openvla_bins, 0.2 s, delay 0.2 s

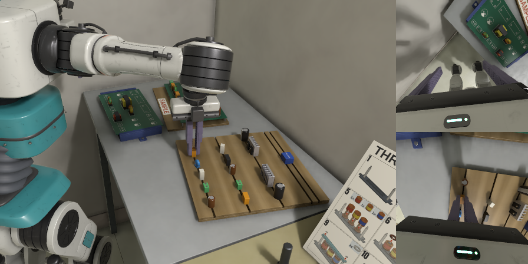R -14 53 1044, -3 84 54, 98 -8 19, 12. L -448 -200 1152, -4 84 54, 97 15 -17, 128. Base. Camera 643, 3 -84 -54

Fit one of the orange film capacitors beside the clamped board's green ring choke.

112 98 129 128 126 126 0 128 128 128 128 128 128 255 128 128 128
